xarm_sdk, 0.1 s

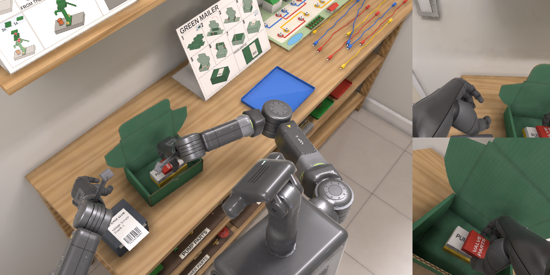R 524 -23 880, 0 -1 -100, 100 0 0, 28, tips 15 17 124, 15 76 126, 7 45 63, -10 43 56, -22 42 51. L 518 207 1002, 24 -60 -76, -93 -38 0, 18, tips 15 -24 124, 15 -70 125, 6 -43 74, -10 -40 66, -21 -39 60. Base. Camera -100 368 2018, 44 -39 -81, -64 -76 2
right.set_servo_cartesian([523.7, -22.9, 880.2, -180.0, 0.4, 89.8])
right.set_gripper_position(251)
right.move_thumb(14.9, 17.1, 124.4)
right.move_index(15.2, 75.5, 125.9)
right.move_middle(6.6, 45.3, 62.6)
right.move_ring(-10.1, 43.0, 55.7)
right.move_little(-21.8, 41.7, 51.3)
left.set_servo_cartesian([518.4, 207.0, 1002.5, -180.0, -40.1, -67.7])
left.set_gripper_position(158)
left.move_thumb(14.7, -23.7, 124.1)
left.move_index(15.2, -69.8, 125.2)
left.move_middle(6.2, -43.3, 73.9)
left.move_ring(-9.9, -40.3, 65.9)
left.move_little(-21.4, -39.1, 59.6)
base.move(0.0, 0.0, 0.0)

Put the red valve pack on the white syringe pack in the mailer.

right.set_servo_cartesian([523.9, -23.2, 879.5, -180.0, 0.4, 89.8])
right.set_gripper_position(283)
right.move_thumb(14.9, 14.1, 124.4)
right.move_index(15.2, 78.6, 125.9)
right.move_middle(6.6, 44.6, 62.4)
right.move_ring(-10.3, 43.3, 55.5)
right.move_little(-21.4, 41.7, 51.3)
left.set_servo_cartesian([518.3, 207.1, 1002.6, -179.9, -40.1, -67.8])
left.set_gripper_position(157)
left.move_thumb(14.8, -23.7, 124.1)
left.move_index(14.8, -70.2, 125.4)
left.move_middle(6.1, -43.2, 74.0)
left.move_little(-21.1, -39.4, 59.4)
base.move(0.0, -0.1, 0.0)
